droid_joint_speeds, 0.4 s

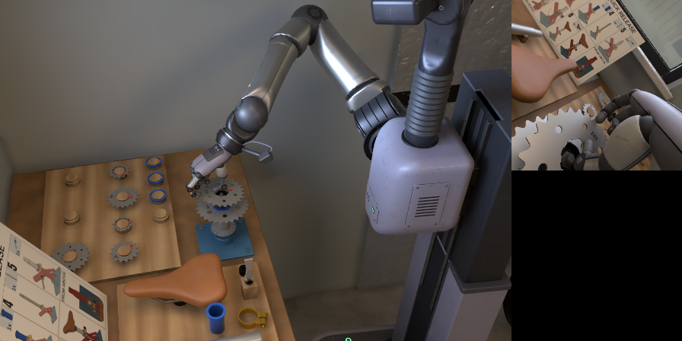R joints 140 56 46 130 -109 -44 63, 463 -85 161, 11 8 -99, 93 35 13, 16, tips 13 19 91, 14 58 93, 5 38 53, -8 36 47. Torso joints 699. Base. Camera 459 861 1044, -8 -75 -65, -99 11 -1

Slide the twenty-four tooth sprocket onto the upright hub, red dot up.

[-0.01, 0.01, 0.00, 0.01, -0.06, 0.00, 0.06, 0.98, 0.000, 0.000, 0.000, 0.000, 0.000, 0.000, 0.000, 0.000, 0.000, 0.000, 0.000, 0.000, 0.000, 0.000, 0.000, 0.000]
